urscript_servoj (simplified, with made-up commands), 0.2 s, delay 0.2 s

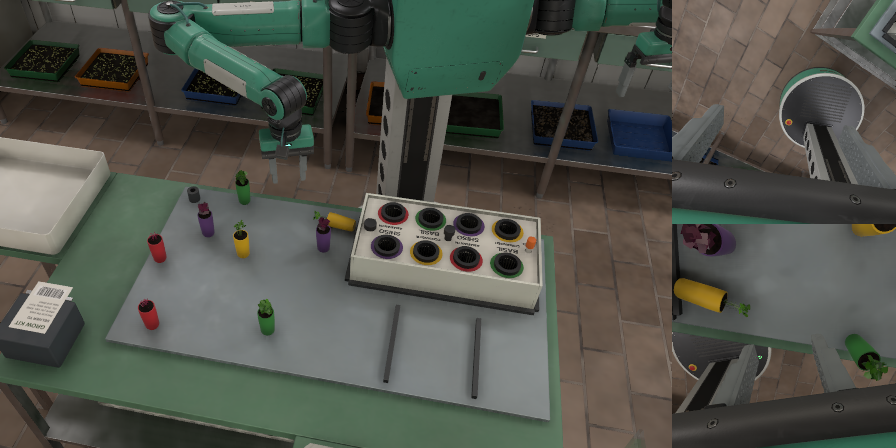R joints 85 97 -85 136 -89 89 39, 347 -433 150, 0 0 -100, 0 -100 0, 51. L joints 108 71 -75 126 -66 111 -119, 398 330 338, 0 0 -100, 0 -100 0, 110. Torso joints 657. Base. Camera 1403 -512 1110, -68 12 -73, 17 99 1
right: servoj([1.4789, 1.6902, -1.4776, 2.3663, -1.5609, 1.5589, 0.6778])
right: rq_move(136)
left: servoj([1.8773, 1.2341, -1.3170, 2.2028, -1.1473, 1.9348, -2.0798])
left: rq_move(0)
set_torso([0.657])
set_base([0.000, 0.000, 0.0000])

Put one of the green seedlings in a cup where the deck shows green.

right: servoj([1.5129, 1.9493, -1.5371, 2.3341, -1.5672, 1.5380, 0.3861])
right: rq_move(143)
left: servoj([1.8765, 1.2330, -1.3177, 2.2013, -1.1491, 1.9347, -2.0806])
set_base([0.000, 0.000, 0.0004])
